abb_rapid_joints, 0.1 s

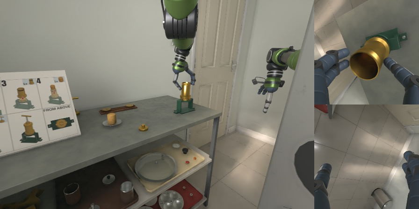R joints 31 0 95 3 -108 3, 445 -429 873, 39 -22 -89, 74 -51 45, 126, tips 0 -75 146, 12 74 147, -12 74 147. L joints -25 36 56 -17 -98 -68, 621 -46 943, 0 -37 -93, 2 93 -37, 62, tips 0 40 146, 12 -39 147, -12 -39 147. Torso joints 748. Base. Camera -187 296 1093, 93 -19 -30, -20 -98 0
T_ROB_R: MoveAbsJ [30.5,-0.4,95.1,2.7,-107.8,3.3], vmax, fine, tool0;
T_ROB_R: g_MoveTo 126.1;
T_ROB_R: Set_thumb [0.0,-74.8,145.6];
T_ROB_R: Set_index [11.5,73.7,146.7];
T_ROB_R: Set_middle [-11.5,73.7,146.7];
T_ROB_L: MoveAbsJ [-24.9,35.6,56.0,-17.1,-98.4,-67.6], vmax, fine, tool0;
T_ROB_L: g_MoveTo 61.9;
T_ROB_L: Set_thumb [0.0,40.2,145.6];
T_ROB_L: Set_index [11.5,-39.0,146.6];
T_ROB_L: Set_middle [-11.5,-38.7,146.6];
Set_torso [747.7];
Set_base [0.0,0.0,0.0];

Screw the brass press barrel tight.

T_ROB_R: Set_index [11.5,73.6,146.8];
T_ROB_R: Set_middle [-11.5,73.6,146.8];
T_ROB_L: MoveAbsJ [-25.6,34.1,58.4,-8.5,-109.2,-27.6], vmax, fine, tool0;
T_ROB_L: g_MoveTo 62.6;
T_ROB_L: Set_thumb [0.0,40.2,145.2];
T_ROB_L: Set_index [11.5,-38.8,146.7];
T_ROB_L: Set_middle [-11.5,-38.2,146.7];
Set_base [0.0,-0.1,0.0];
